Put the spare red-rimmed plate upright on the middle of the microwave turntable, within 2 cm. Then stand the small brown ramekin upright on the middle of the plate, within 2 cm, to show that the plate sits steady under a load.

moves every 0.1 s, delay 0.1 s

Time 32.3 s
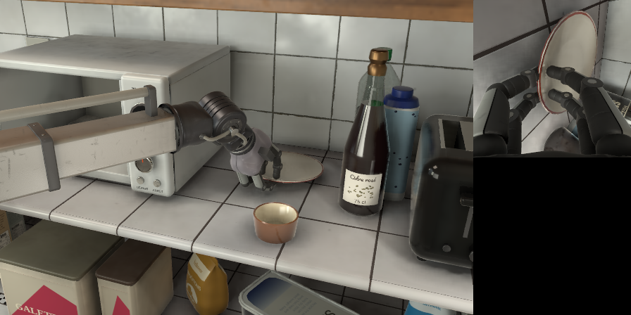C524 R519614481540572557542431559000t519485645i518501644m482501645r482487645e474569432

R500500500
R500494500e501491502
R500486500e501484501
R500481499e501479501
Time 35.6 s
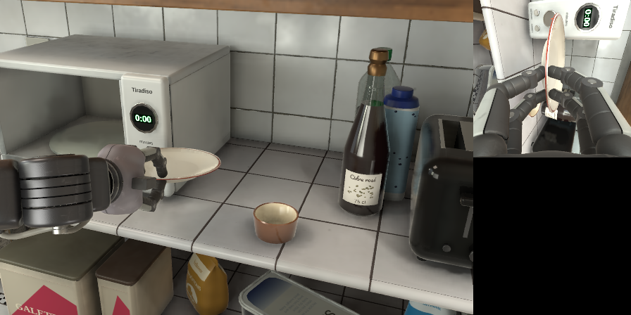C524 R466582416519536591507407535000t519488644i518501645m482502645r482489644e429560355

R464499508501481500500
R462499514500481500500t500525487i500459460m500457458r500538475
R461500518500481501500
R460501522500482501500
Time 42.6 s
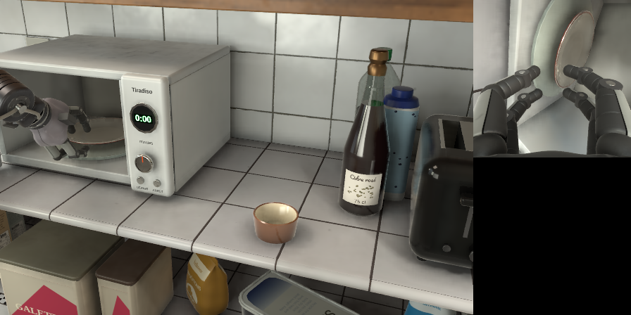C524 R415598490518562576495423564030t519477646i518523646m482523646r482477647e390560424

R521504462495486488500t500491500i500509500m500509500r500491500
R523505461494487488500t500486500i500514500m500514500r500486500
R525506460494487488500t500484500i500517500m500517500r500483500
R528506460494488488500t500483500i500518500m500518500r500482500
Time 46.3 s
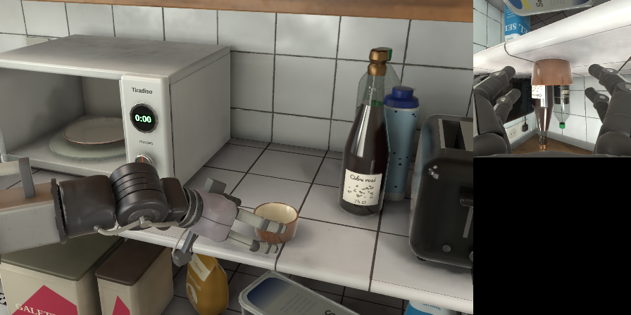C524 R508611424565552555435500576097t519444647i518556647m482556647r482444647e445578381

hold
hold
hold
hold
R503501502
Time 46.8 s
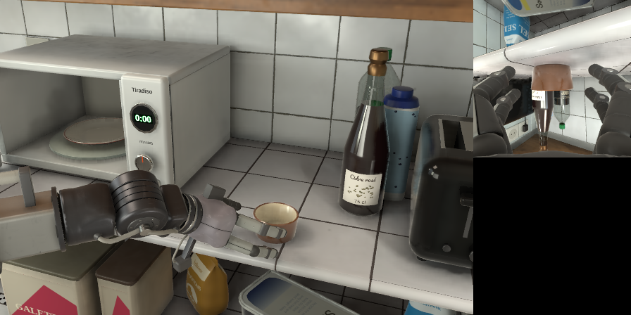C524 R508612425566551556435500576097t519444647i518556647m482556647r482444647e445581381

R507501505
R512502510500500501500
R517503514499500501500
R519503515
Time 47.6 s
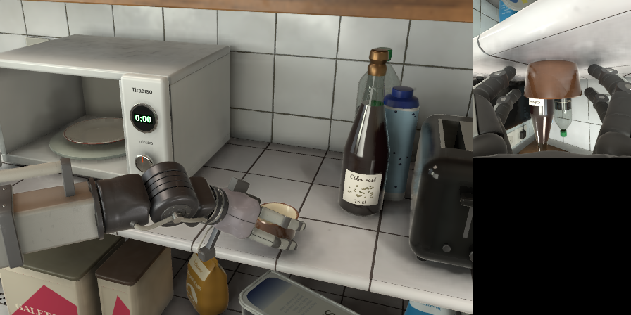C524 R518614432565553555435500576092t519446647i518554647m482554647r482446647e455581388

Rt500498500i500502500m500502500r500498500
Rt500499500i500498500m500498500r500502500
Rt500502500i500495500m500496500r500504500
Rt500505500i500496500m500496500r500504500
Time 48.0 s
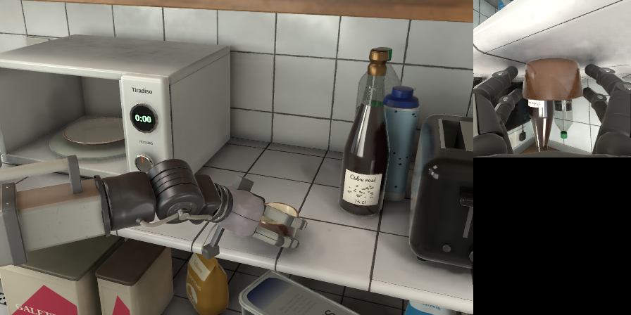C524 R519614433564553555435499576088t519447647i518551647m482552647r482449647e456581389

Rt500505500i500495500m500496500r500504500
Rt500504500i500495500m500495500r500504500
Rr500504500
Rt500502500i500495500m500495500r500504500
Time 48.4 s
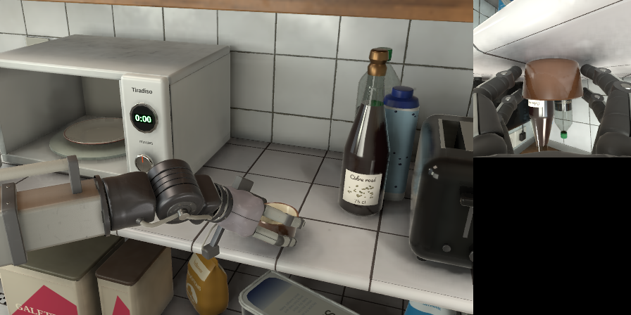C524 R519614433564553555435499576076t519453647i518545647m482546647r482454647e456581389

Rt500503500i500495500m500495500r500505500
Ri500495500m500500499r500500499
Rt500504500i500495500m500501500r500499500
Rt500506499i500491499m500490499r500510499
Rt500522497i500470493m500467494r500533494
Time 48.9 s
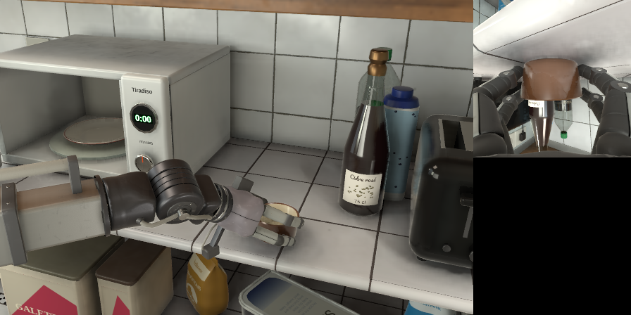C524 R519614433564553555435499576069t519456647i518540647m482545646r482455647e456581389

Rt500536491i500452481m500450483r500550483
Rt500540488i500447477m500446479r500554479
hold
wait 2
R500495501e499496501
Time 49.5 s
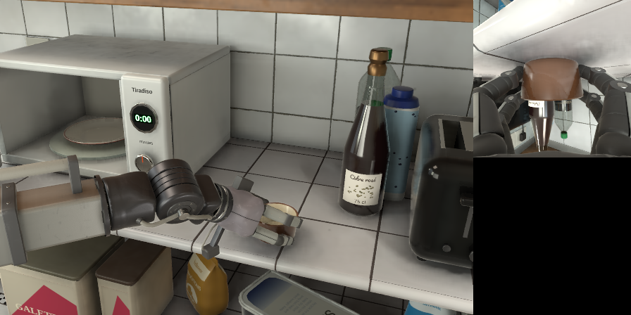C524 R519614433564553555435499576064t519458646i518538646m482541646r482459646e457581389

R500487501e499487501
R500478500e498481500
R500473499e498477499
R500474500e498477500
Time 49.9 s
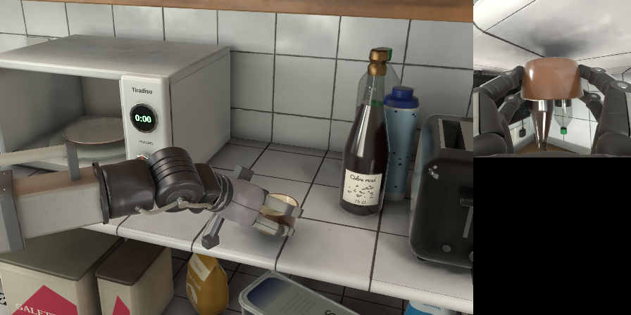C524 R519608433564553555435500576064t519458646i518538646m482541646r482459646e456576389

R500479500e499479501
R500488500e500487501
hold
hold
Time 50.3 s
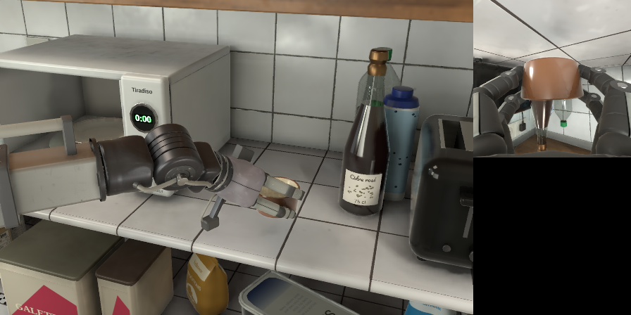C524 R519600433564553555435499576064t519458646i518538646m482541646r482459646e457568389

hold
hold
R494500501500499499500
R488500501500496499500
R479499502500493500500
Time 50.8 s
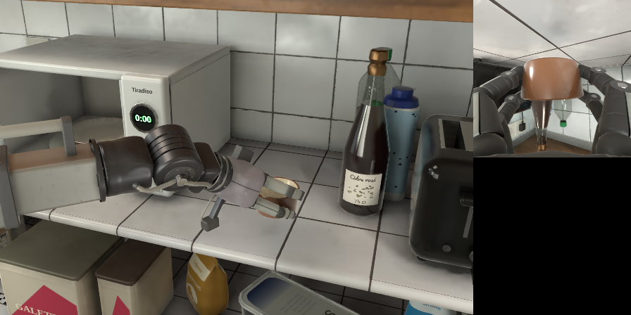C524 R518601433564553555435500576064t519458646i518538646m482541646r482459646e456568389

R471499503500491500500
R461499505500487500500
R454500506500485500500
R452500506501484500500
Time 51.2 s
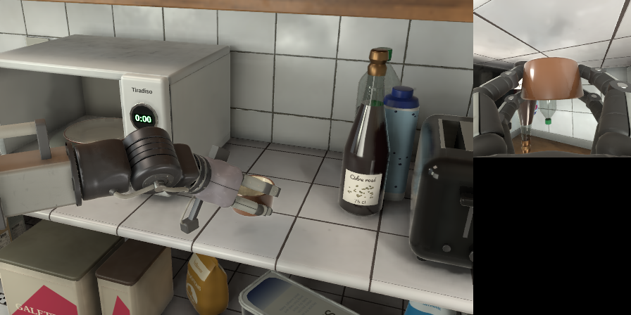C524 R506600435556553564425500566064t519458646i518538646m482541646r482459646e448568386

R449499506501482500500
R450500506500482500500
R449500506500483500500
R450500507500483500500
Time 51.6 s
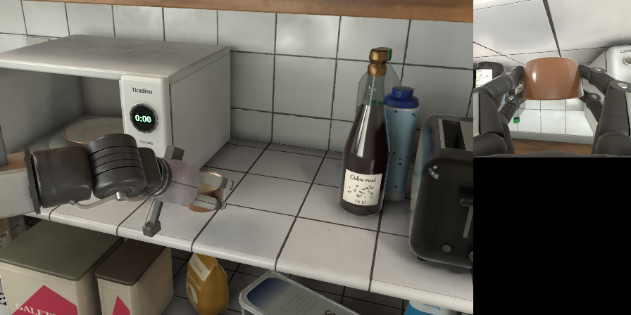C524 R484600438539553576411500546064t519458646i518538646m482541646r482459646e437568381

R450500508500483500500
R451501510500483501500
R450501512500483501500
R452501515500484500500
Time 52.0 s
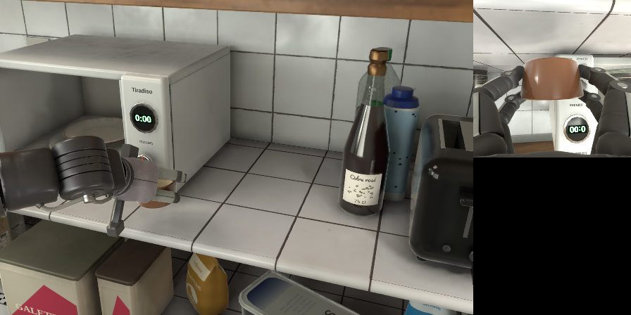C524 R462600442519553583403500523064t519458646i518538646m482541646r482459646e427568380

R452500519500485500500
R455500523500487500500
R457500527500488500500
R460498532501491501500
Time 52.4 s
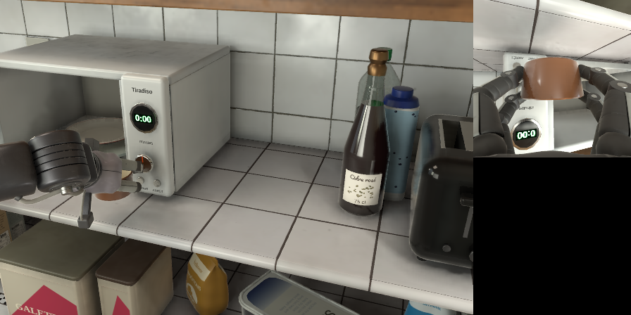C524 R441600450501553585400500501064t519458646i518538646m482541646r482459646e419568385

R465497536502494501500
R470495540503498500500
R474493544504502500500
R480492546505506501500
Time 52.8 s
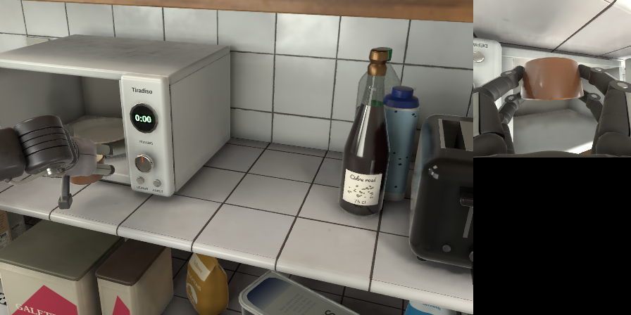C524 R425599465493551586400500492064t519458646i518538646m482541646r482459646e410568397

R485490549506508501500
R490490549506510500500
R492489550506512500500
R494489550506513500500
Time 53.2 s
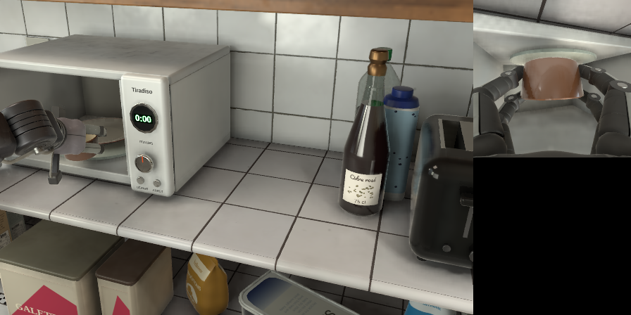C524 R418596486502545589400500503064t519458646i518538646m482541646r482459646e400568412

R496491551505513499500
R498494550503513499500
R498498547501512500500
R499503539498510501500
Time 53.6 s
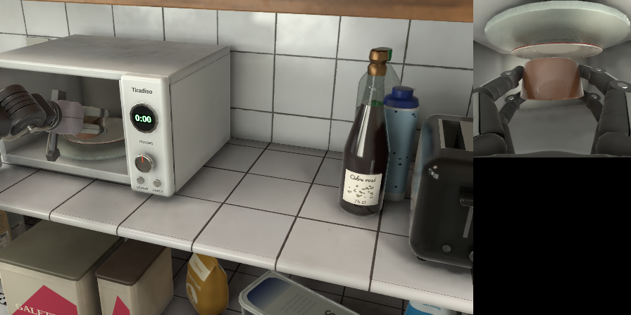C524 R416592507520539590402500522063t519458646i518538646m482541646r482459646e391568431

R501508532496509501500
R504513525493506502500
R505515519492502503500
R505513512494501503500
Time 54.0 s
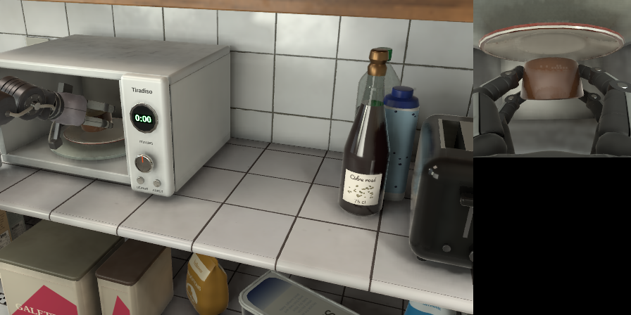C524 R417595522530545584406500534063t519458646i518538646m482541646r482459646e387568448

R502509506495500502500
R500507502496500501500
R500505500497500501500
R500505500498500501500
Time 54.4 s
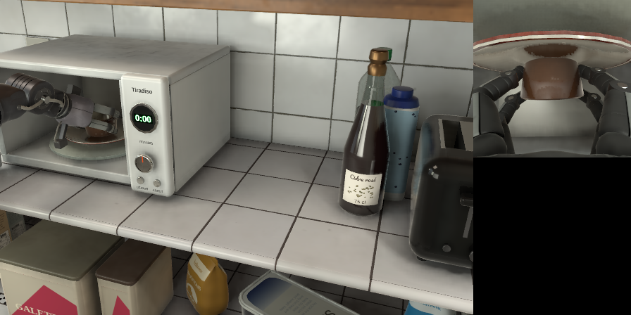C524 R418600525529552580406500534063t519458646i518538646m482541646r482459646e389568454

R500504500498500501500
hold
R500501500
hold
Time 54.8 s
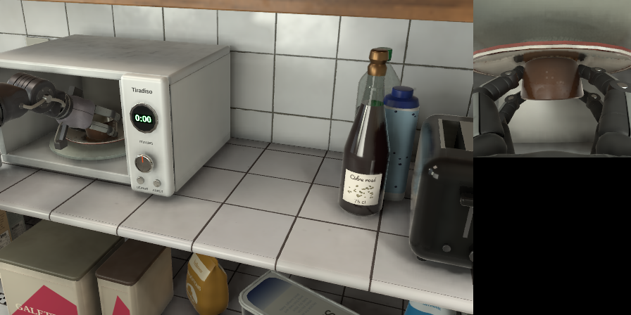C524 R418602525529555579406500535064t519458646i518538646m482541646r482459646e390568455

hold
Rt500520496i500471493m500471494r500528494
Rt500499500i500499500m500499500r500501500
Ri500501500m500501500r500499500
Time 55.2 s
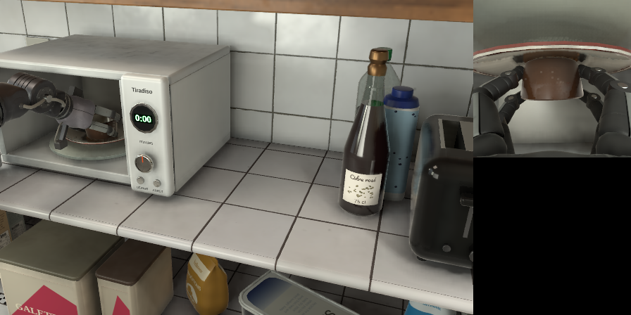C524 R418602525529555578406499535065t519457646i518538646m482542646r482458646e390568455

Rt500499500i500501500m500501500r500499500
Rt500499500i500501500m500501500r500499500
Rt500498500i500502500m500501500r500499500
Rt500492500i500511500m500508500r500493500
Rt500492500i500514500m500510500r500491500
Rt500495500i500510500m500507500r500493500
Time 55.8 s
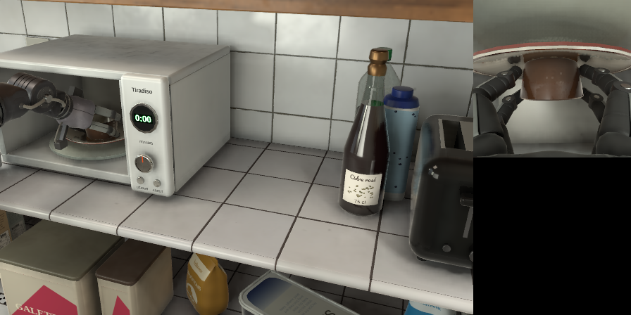C524 R418602525529555578406500535079t519451646i518546646m482548646r482453646e390568455

Rt500499500i500503500m500502500r500497500
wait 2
Rt500496500i500505500m500503500r500496500
R500499500501500499500
R500498500t500497500i500506500m500503500
R500497500502500499500i500505500
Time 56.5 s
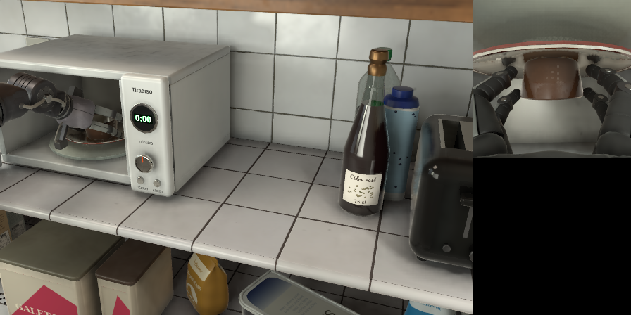C524 R418601525529555579406500535092t519446646i518553646m482554647r482446646e390568454

R499496498503500499500
R498494496503500499500i500501500
R496491490505500498500i500498500
R494486482507500497500
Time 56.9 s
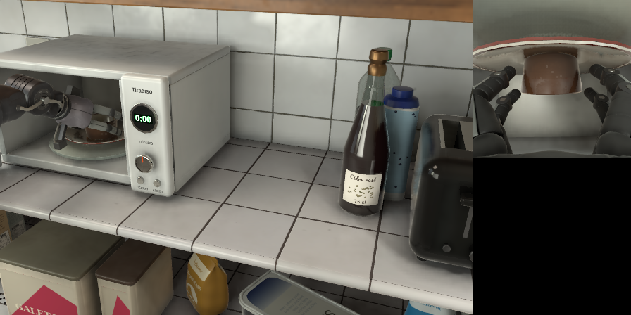C524 R418600525530551580406500534097t519444646i518558646m482555647r482445646e389568453

R491486475507499497500
R489487471506498498500
R490491471504495499500
R492495476502492500500
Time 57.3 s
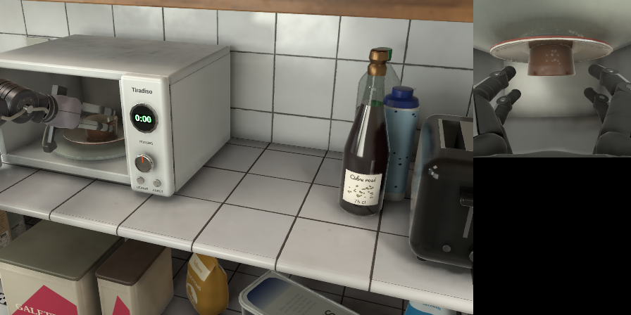C524 R414594515530542586406500533096t519444646i518556646m482555647r482445646e385568440

R493498478500489500500
R491500474500485500500
R490500470500483500500
R490500468500482500500
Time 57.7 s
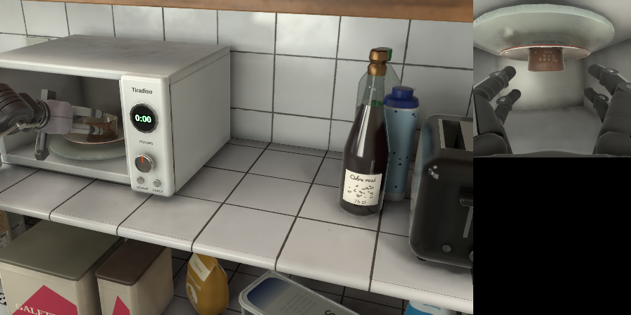C524 R410593504516541590402500518096t519444646i518556646m482555647r482444646e388568427

R490499468500483500500
R491499471500486500500
R493500479500490500500
R496500486500493500500
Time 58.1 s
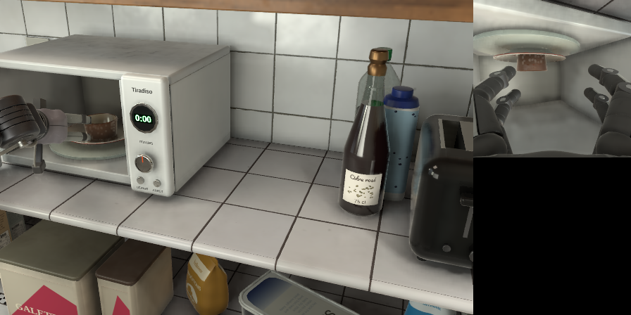C524 R405593491494540592400500494096t519444646i518556646m482555647r482444646e394568415

R498500492500496500500
hold
hold
hold
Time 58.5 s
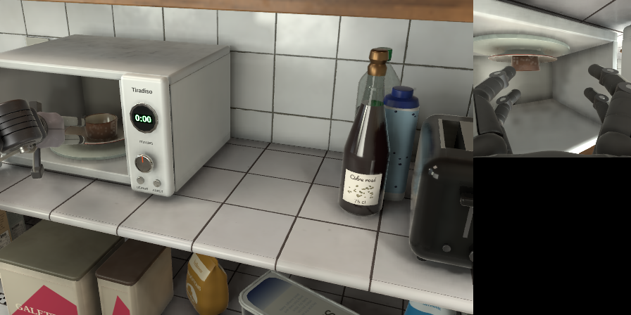C524 R404593487488540591401500487096t519444646i518556646m482555647r482444646e396568411

R500500500
hold
hold
hold
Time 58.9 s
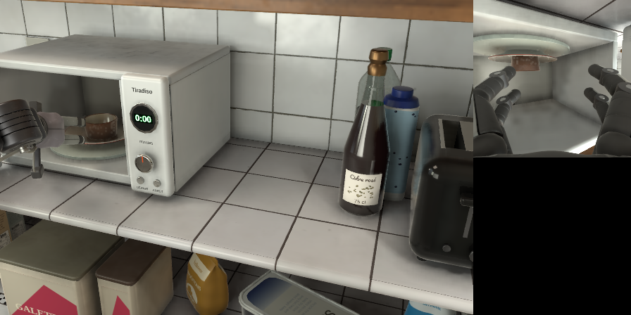C524 R404593487488540591401500487096t519444646i518556646m482555647r482444646e395568411

hold
hold
hold
hold
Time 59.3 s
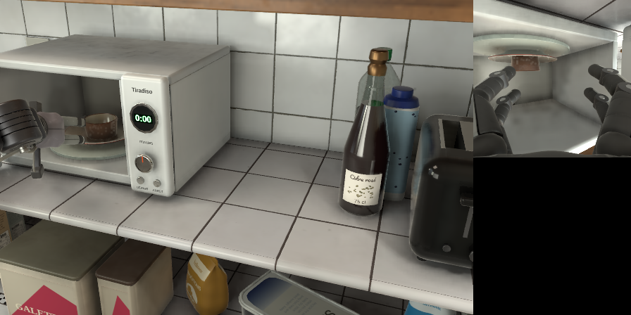C524 R404593487488540591401500487096t519444646i518556646m482555647r482444646e395568411

done
